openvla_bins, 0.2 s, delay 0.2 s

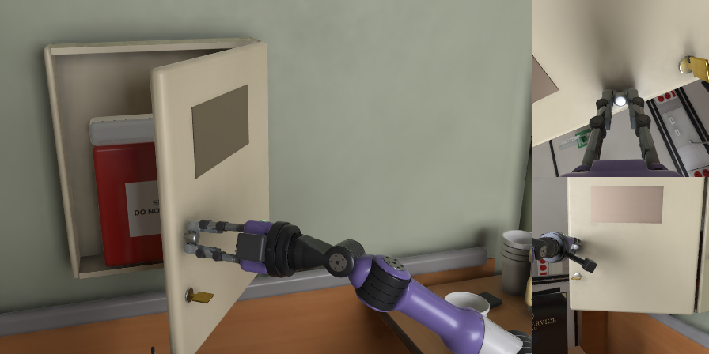R -92 82 777, -89 -7 45, -10 99 -6, 17. Camera 1519, -1 -95 -31

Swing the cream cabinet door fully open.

163 128 125 127 130 117 0
